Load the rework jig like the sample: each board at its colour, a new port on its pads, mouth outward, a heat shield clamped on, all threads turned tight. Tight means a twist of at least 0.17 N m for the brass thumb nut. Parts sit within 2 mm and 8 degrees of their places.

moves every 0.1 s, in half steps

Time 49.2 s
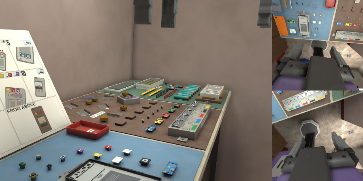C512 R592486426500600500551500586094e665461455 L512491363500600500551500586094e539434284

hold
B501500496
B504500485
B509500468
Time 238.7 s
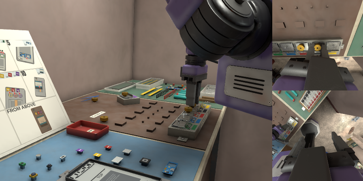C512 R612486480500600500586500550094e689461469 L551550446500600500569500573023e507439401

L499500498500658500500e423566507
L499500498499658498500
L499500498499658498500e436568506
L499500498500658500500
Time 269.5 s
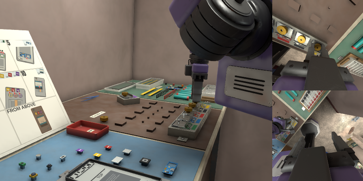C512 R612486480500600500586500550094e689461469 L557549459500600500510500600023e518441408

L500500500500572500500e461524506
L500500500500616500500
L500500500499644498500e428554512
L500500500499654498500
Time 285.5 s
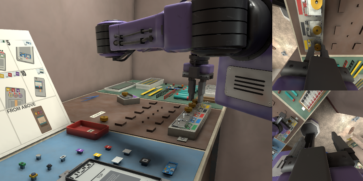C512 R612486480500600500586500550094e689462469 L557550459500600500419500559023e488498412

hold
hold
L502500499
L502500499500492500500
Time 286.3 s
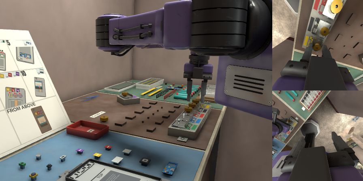C512 R612486480500600500586500550094e689461470 L557550459500600500401500514036e488494412

L500498500500350500500e504450504
L500498500500348500500
L500498500499348498500e505448502
L500498500499348498500
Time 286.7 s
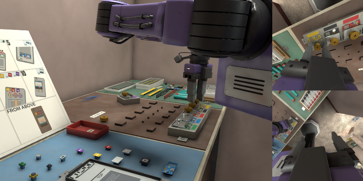C512 R612486480500600500586500550094e689462469 L557550459500600500423500436036e488486412

L500500500499348498500e510450502
L500500500500348500500
L500500500500348500500e513448500
L500498500500346500500
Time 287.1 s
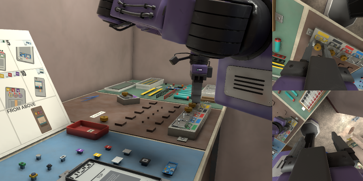C512 R612486480500600500586500550094e689461469 L557550459500600500495500400036e490477412

L499500498499346498500e517446498
L499500498497346499500
L499500498497348499500e524446499
L500498500498348501500
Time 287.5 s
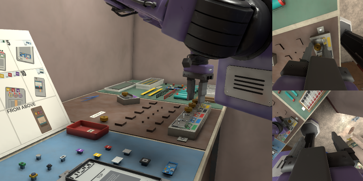C512 R612486480500600500586500550094e689461469 L557550459500600500564500423036e493468412

L500498500500348500500e530444496
L498498501500348500500
L500500500500348500500e538444495
L498500501500354500500
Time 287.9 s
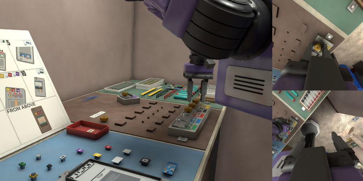C512 R612486480500600500586500550094e689461469 L557550459500600500600500506036e499458412

L498500501500394500500
L500500500500438500476
L500500500
hold
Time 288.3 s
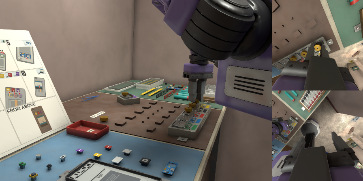C512 R612486480500600500586500550094e689462469 L557550459500600500591500541023e503453411

hold
L500500500500508500500e492508502
L500500500500548500500e479524504
L500500500500594500500
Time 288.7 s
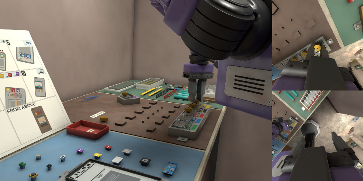C512 R612486480500600500586500550094e689461469 L557550459500600500595500530023e502453411

L500500500500630500500e460554505
L499500498500646500500
L499500498500652500500e459564503
L497500499500654500500
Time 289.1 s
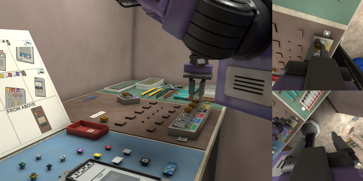C512 R612486480500600500586500550094e689462469 L557550459500600500589500454023e496462412

L497500499500654500500e469566505
L497500499500654500500
L497500499500654500500e474564502
L497500499500654500500
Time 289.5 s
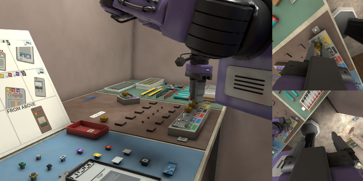C512 R612486480500600500586500550094e689461469 L557550459500600500535500406023e492472413

L497500499500654500500e479562499
L498500501500654500500
L498500501500654500500e486560498
L498500501500654500500
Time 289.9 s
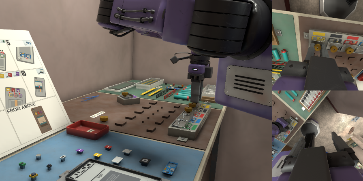C512 R612486480500600500586500550094e689461469 L557550459500600500453500412023e489481413

L498500501502654499500e489560496
L498500501502654499500
L498500501502654499500e493556495
L498500501500654500500e499554498
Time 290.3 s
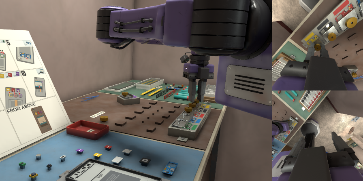C512 R612486480500600500586500550094e689461470 L557550459500600500401500487023e488489412

L498500501500654500500
L498500501500646500500e500552496
L498500501502608499500
hold
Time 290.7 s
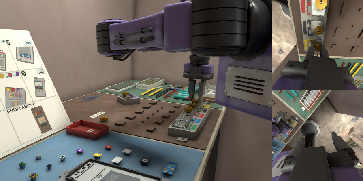C512 R612486480500600500586500550094e689462469 L557550459500600500415500552023e488497412

hold
L498500501500510500500
hold
hold
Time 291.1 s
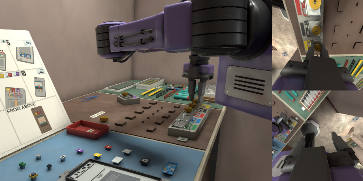C512 R612486480500600500586500550094e689462469 L557550459500600500421500561023e488499412

hold
L498500501500502500513
hold
hold
hold
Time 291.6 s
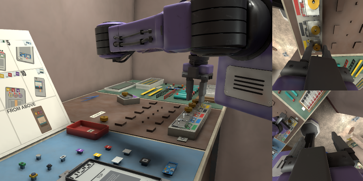C512 R612486480500600500586500550094e689462469 L557550459500600500421500562036e488499412

L504492498
L502480499
L502468499
L500460500
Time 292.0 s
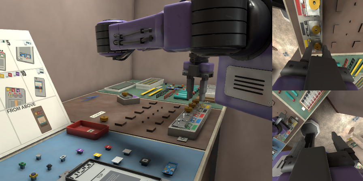C512 R612486480500600500586500550094e689461469 L557548459500600500421500562036e488497412

L500462500
L500474500
hold
hold
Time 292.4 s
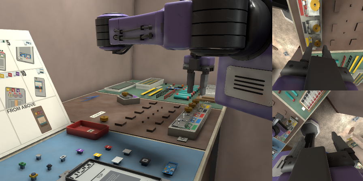C512 R612486480500600500586500550094e689461469 L557543459500600500421500562036e488493412

hold
hold
B495500500
B483500500
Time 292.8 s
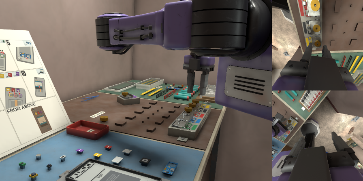C512 R612486480500600500586500550094e689461469 L557543459500600500421500562036e488493412

B467500500
B457500499
B456500499
B465500499
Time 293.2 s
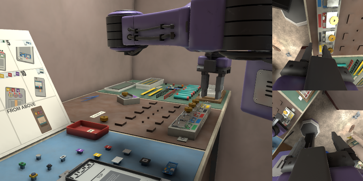C512 R622485463499600500586500550094e697461455 L567542443500600501421499562036e496493398

B481500499
hold
hold
hold
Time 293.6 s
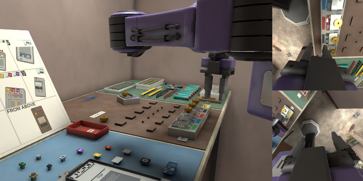C512 R622486462500600500586500550094e700462451 L568543442500600500421500562036e498493394

hold
hold
hold
hold
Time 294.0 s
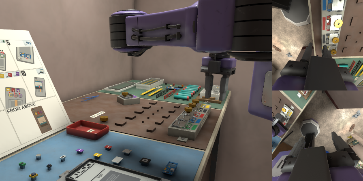C512 R623486462500600500586500550094e700461451 L568543441500600500421500562036e498493394

L487502500500492500500
L472500494500482500500
L444500486500458500500
L415500482500432500500e446484442
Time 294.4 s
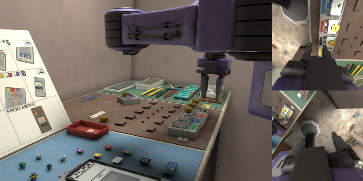C512 R623486462500600500586500550094e700462451 L563543440500600500414500551036e496492392

L394500480500406500500e436480427
L385500477500388500500
L387502476499376498500
L392502476500372500500e451470417
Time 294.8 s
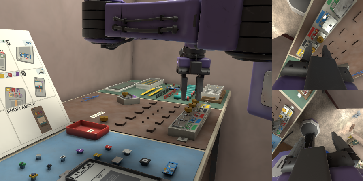C512 R622486462500600500586500550094e700462451 L545543437500600501400500493036e486488380

L397502478500370500500e461472423
L401500481498370501500e468474429
L403500481497370499500e471476429
L405500481497370499500e478478435
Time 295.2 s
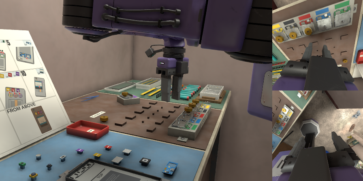C512 R622486462500600500586500550094e700462451 L529544434500600500429500429036e480484367

L405502481500368500500e480482434
L405502481500368500500e485486438
L405500481500368500500e486486437
L403500481500370500500e489490443
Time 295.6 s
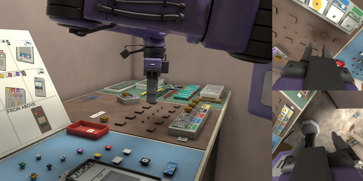C512 R622486462500600500586500550094e700461451 L514544431500600501494501400036e477482357

L400500479498370501500
L395502479500370500500
L388502478500370500500
L383502476500374500500e496500448
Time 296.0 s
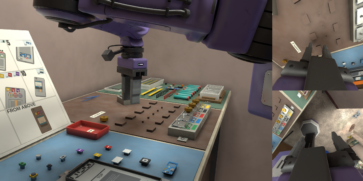C512 R622486462500600500586500550094e700461451 L497544428500600501561501421036e476480348

L385504477500386500500
L397512478499406498500
L425528484500436500500
L450544489498464501500
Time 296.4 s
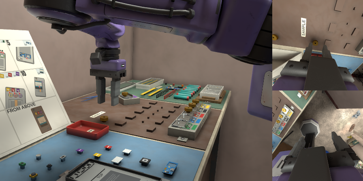C512 R622486462500600500586500550094e700462451 L482547424501600501592500460036e475481341

L475550495
L488542499
L497530499
L500520500
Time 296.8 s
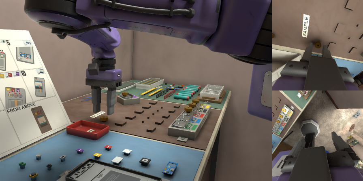C512 R622486462500600500586500550094e700462451 L480553424500600500593500464036e475482342

hold
hold
L500502500
hold
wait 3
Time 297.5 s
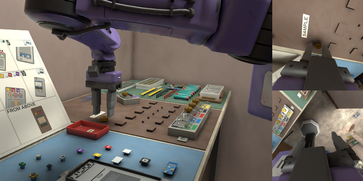C512 R622486462500600500586500550094e700462451 L480554424500600500593500463036e475483342

L504506498502504499500
L504510496502506499500
L504516496
L501516497500504500500
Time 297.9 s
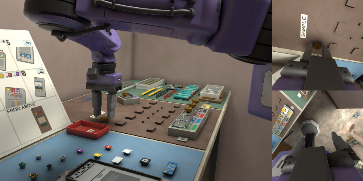C512 R622486462500600500586500550094e700462451 L480555424500600501592500461036e475483341

L502514499
L500510500
L500506500
L500504500500500500476
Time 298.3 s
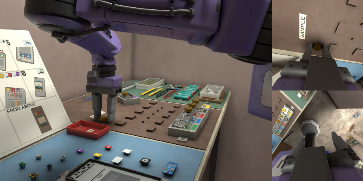C512 R622486462500600500586500550094e700462451 L480558424500600500592500460031e475484342

hold
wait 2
L500498500
L500488500500496500500
L500472500500488500500e500498496
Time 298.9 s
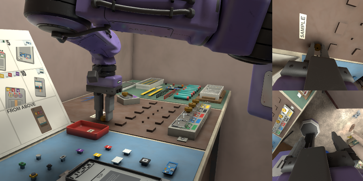C512 R622486462500600500586500550094e700462451 L480557424500600500592500461023e475484342

L502444499500468500500
L507424496500446500500
L527424491500424500500
L548440485500406500500
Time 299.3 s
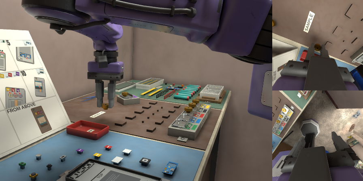C512 R622486462500600500586500550094e700461451 L482546423500600501600500490023e475481340

L575464476499390498500e504480485
L595482470499378498500
L605494465499370498500
L612498464499368498500
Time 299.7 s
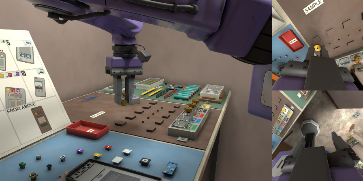C512 R622486462500600500586500550094e700461451 L495543419500600501589500545023e476477338

L613500463499366498500e504472500
L615500462499366498500e505472511
L620500462501366497500e507468519
L623500460501368497500e510460529
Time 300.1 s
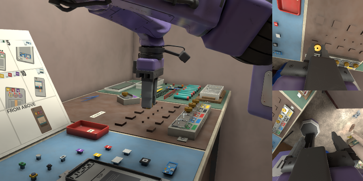C512 R622486462500600500586500550094e700461451 L515543412499600501528499596023e477472339

L619502460501384497500
L607504464498408496500e524432544
L581512475498438496500e533420544
L552518483499462498500e538418539
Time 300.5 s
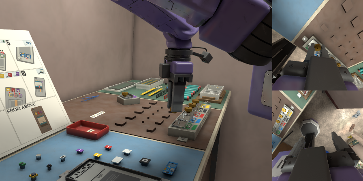C512 R623486462500600500586500550094e700461451 L531544407500600500480500598023e480463345

L527518491e531438527
L509514496e523458515
Le515474508
L500506500
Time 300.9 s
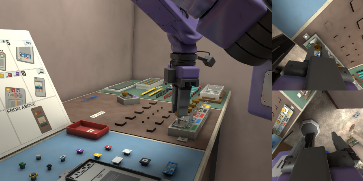C512 R622486462500600500586500550094e700461451 L533546406500600500474500597023e484455349

L500502500e508486503
hold
hold
L500500500e508488503
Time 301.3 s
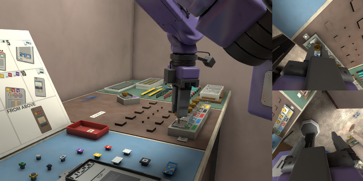C512 R623486462500600500586500550094e700461451 L533546406500600500474500597023e485453349

Le508488503
hold
hold
hold
L500506500
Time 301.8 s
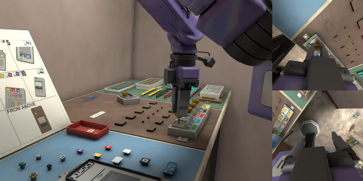C512 R623486462500600500586500550094e700461451 L533546406500600500474500597023e486451349

L500512500e507490510
L500516500e512486514
L500518500e514484515
L500514500e513484513
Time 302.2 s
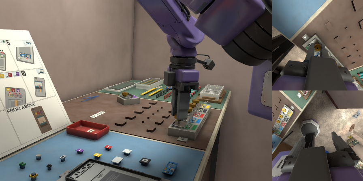C512 R622486462500600500586500550094e700461451 L533548406500600500474500597023e488450351

L500510500e514484511
L500504500e513482509
L500502500e514482506
hold
